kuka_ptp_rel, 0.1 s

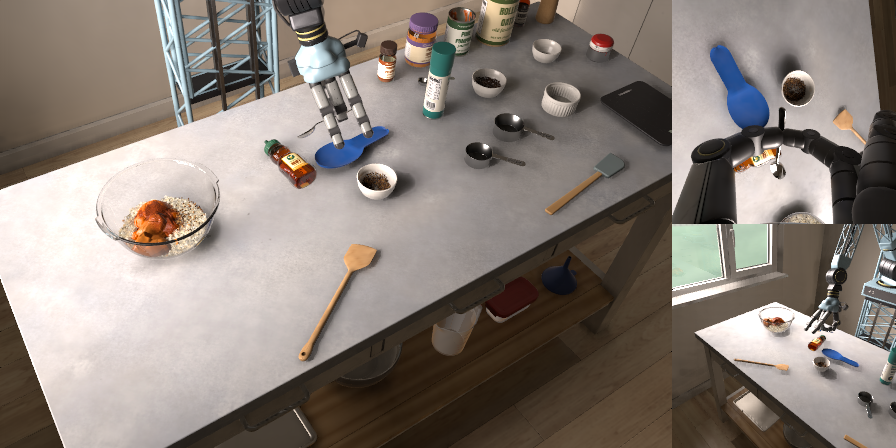R joints 30 31 20 125 21 11 -17, 651 -62 1074, 30 18 -94, 92 -31 24, 0, tips 0 -12 158, 30 118 163, 0 5 160, -30 117 163. Torso joints 676. Camera 1563 -687 1959, -55 38 -74, 54 84 3

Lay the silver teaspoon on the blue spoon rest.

PTP_REL {A1 -3.69, A2 0.30, A3 -1.98, A4 -0.50, A5 -4.67, A6 1.55, A7 3.71}
GRIP(0.3)
